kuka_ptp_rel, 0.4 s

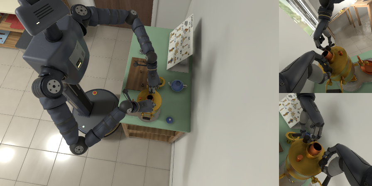R joints 34 41 -51 113 30 -56 30, 539 -111 254, 18 10 -98, 86 47 21, 20, tips 14 30 124, 24 66 125, 6 64 125, -10 41 57, -22 41 52. L joints 65 36 -84 94 86 -36 -22, 536 15 253, 7 -19 -98, -32 93 -20, 20, tips 15 -30 124, 24 -65 126, 6 -64 125, -10 -41 57, -21 -40 52. Torso joints 826. Base. Camera 542 -484 1313, -7 40 -92, 98 19 1

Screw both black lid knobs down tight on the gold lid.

R: PTP_REL {A1 -4.73, A2 -14.47, A3 1.70, A4 0.68, A5 -29.47, A6 -26.61, A7 25.24}
R: GRIP(4.8)
R: SET_thumb({thumb_x 0.2, thumb_y -1.1, thumb_z 0.1})
R: SET_ring({ring_x 0.2, ring_y 1.9, ring_z -1.1})
R: SET_little({little_x -0.4, little_y 1.2, little_z -1.0})
L: PTP_REL {A1 -0.20, A2 -11.64, A3 7.60, A4 -23.67, A5 24.41, A6 -29.08, A7 -47.06}
L: GRIP(4.8)
L: SET_thumb({thumb_x 0.1, thumb_y 3.9, thumb_z 1.1})
L: SET_index({index_x -0.5, index_y -1.3, index_z 0.2})
L: SET_ring({ring_x -0.1, ring_y -1.3, ring_z -0.4})
L: SET_little({little_x -0.7, little_y -1.6, little_z -0.3})
